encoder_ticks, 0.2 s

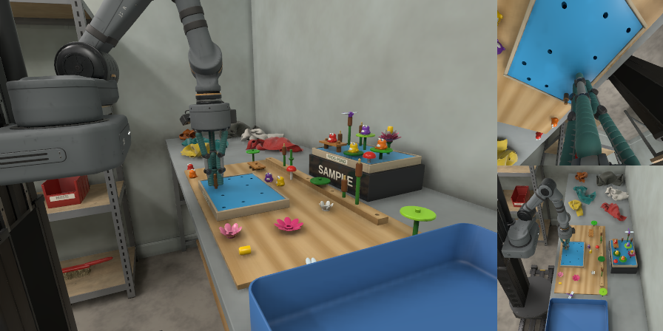R joints -78 89 31 136 -7 15 -3, 352 99 52, 0 -1 -100, -17 -99 1, 13. Torso joints 762. Base. Camera 220 -595 279, 30 92 -26, 95 -32 -5
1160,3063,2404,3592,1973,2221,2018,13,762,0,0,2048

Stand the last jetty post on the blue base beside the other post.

1158,3065,2414,3591,1974,2210,2023,8,762,0,0,2048
